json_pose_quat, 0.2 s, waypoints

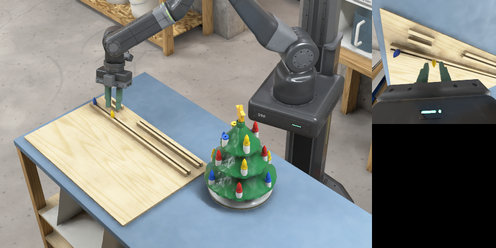R 466 -481 67, 29 4 -96, -13 99 0, 26. Base. Camera 1756 582 1298, -67 -41 -63, -49 87 -4
{"arm": {"position": [0.466, -0.481, 0.067], "rotation": [0.149, -0.062, 0.987, 0.009], "gripper": 0.026}, "base": [0.000, 0.000, 0.000]}

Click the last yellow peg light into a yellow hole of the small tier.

{"arm": {"position": [0.471, -0.481, 0.049]}}
